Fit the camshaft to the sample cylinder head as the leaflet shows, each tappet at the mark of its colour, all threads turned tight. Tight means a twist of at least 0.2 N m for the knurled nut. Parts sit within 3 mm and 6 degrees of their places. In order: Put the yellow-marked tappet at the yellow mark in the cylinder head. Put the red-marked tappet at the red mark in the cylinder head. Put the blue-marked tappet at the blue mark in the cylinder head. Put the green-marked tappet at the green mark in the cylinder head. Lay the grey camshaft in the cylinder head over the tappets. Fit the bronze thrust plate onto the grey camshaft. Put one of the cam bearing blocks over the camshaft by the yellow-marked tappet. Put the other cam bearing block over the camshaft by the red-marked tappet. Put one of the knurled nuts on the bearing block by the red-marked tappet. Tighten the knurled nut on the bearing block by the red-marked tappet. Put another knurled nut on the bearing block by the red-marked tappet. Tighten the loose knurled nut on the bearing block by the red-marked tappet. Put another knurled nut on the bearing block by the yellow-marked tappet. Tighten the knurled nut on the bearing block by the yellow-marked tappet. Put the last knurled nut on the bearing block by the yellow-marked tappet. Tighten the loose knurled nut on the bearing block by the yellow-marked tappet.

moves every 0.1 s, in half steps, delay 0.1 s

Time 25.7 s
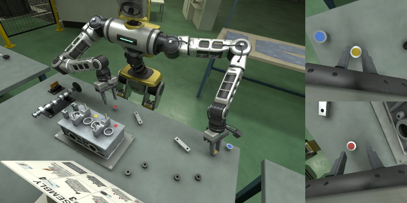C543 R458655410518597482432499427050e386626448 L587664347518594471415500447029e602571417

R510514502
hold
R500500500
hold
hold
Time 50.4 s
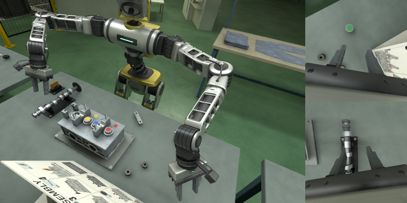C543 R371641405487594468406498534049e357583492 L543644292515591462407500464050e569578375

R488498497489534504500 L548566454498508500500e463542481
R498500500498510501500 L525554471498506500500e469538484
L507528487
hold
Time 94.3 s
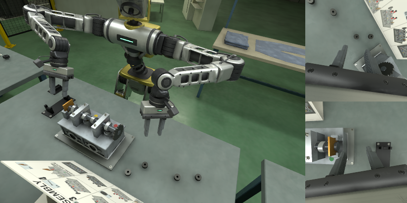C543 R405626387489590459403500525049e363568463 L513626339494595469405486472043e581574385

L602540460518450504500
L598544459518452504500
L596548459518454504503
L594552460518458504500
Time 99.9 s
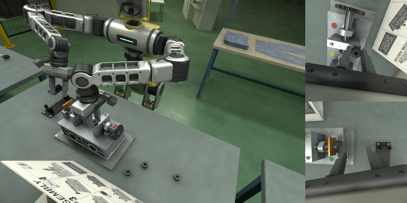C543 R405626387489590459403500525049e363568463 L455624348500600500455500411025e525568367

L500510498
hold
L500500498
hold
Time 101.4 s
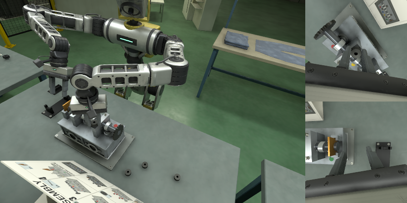C543 R405626387489590459403500525049e363568463 L455625349500600500400500493025e525571366

L503500497500612500500
L503500497500612500500
L505500495500612502500
L505500495500612502500
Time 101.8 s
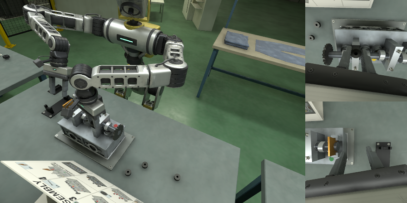C543 R405626387489590459403500525049e363568463 L454625349500600500429500570025e525573366

L505500495500610500500e502496500
L505500495500610500500
L505500495500612500500
L505500495500612500500
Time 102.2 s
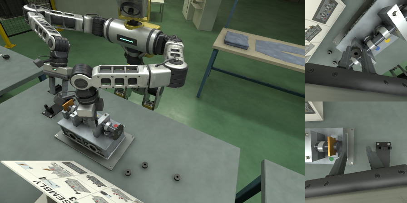C543 R405626387489590459403500525049e363568463 L454625349500600500506500600025e525573366

L505500495500612500500
L505500495500610500500
L506500493498610500500
L506500493498612500500
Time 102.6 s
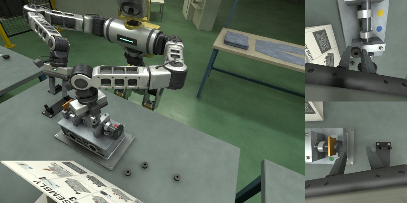C543 R405626387489590459403500525049e363568463 L454625349500600501579499562025e525575366

L504500493498612500500
L504500493500610502500
L504500493500610502500
L504500493498612501500
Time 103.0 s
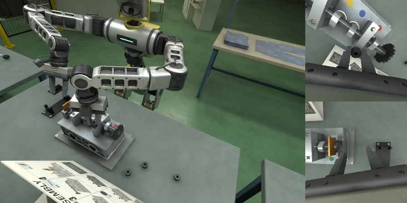C543 R405626387489590459403500525049e363568463 L455625349500600501598500482025e525576366

L504500493498608501500
L503500495498590501500
L503500495498568500511
L501500494500538500500
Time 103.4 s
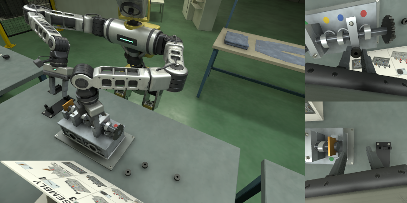C543 R405626387489590459403500525049e363568463 L455625349500600500561500420025e525577365

Le502494500
hold
L500500502498494500500
L500502500500458500500
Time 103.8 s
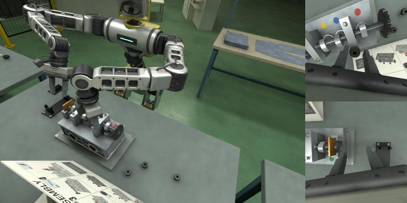C543 R405626387489590459403500525049e363568463 L455625349501600500552500415036e525576365

L500500500500420500500
L498500500500398500500
L498500500500388500500
L500500500500384500500
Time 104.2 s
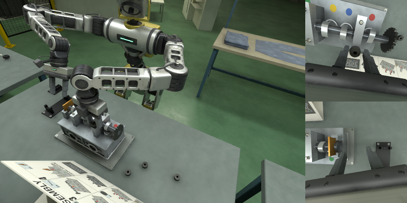C543 R405626387489590459403500525049e363568463 L455626348500600500592500462036e525576365

L500502500500384500500
L500502500500386500500e500494500
L500502500500386500500
L500500498500384500500
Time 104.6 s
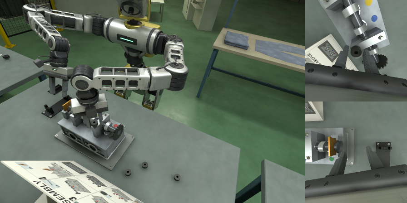C543 R405626387489590459403500525049e363568463 L455626348500600500588500547036e525576365

L500500498500384498500
L500500500500384498500
L500502502500386500500e501488502
L500502500500386500500
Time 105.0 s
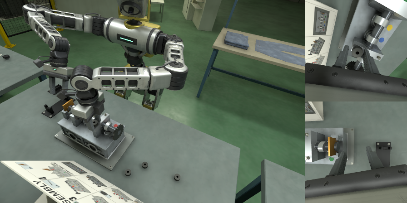C543 R405626387489590459403500525049e363568463 L455626348501600500519500598036e525575366

L500498498500384500500
L500498500498384500500
L500500500500384500500
L500500500500384500500
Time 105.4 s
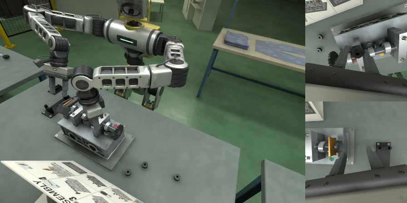C543 R405626387489590459403500525049e363569463 L455626348500600500437500577036e525573366

L500502500500386498500
L500502500500386498500
L500500500500384500500
L500498500500384500500
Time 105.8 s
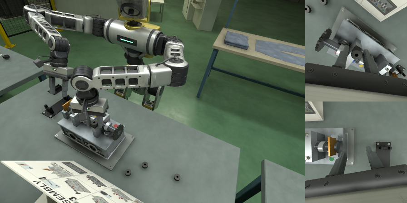C543 R405626387489590459403500525049e363569463 L455626348500600500400500500036e525572366

L500500500500384500500
L500500500500384500500
L500500500500390498500
L500500500500408498500
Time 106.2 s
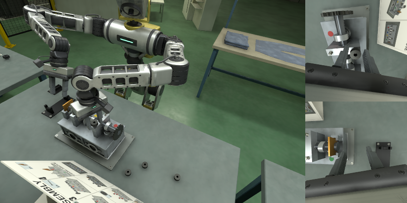C543 R405626387489590459403500525049e363569463 L455626348500600500437500423036e525571366

L500500500500430500464
L500500500500462500500
L502500500500488500500
L499500496
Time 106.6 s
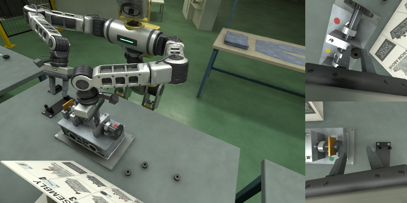C543 R405626387489590459403500525049e363569463 L455626349501600500475500403025e525570366

hold
hold
L499500496500542500500
L499500496500586502500
L499500496500606502500e504502499
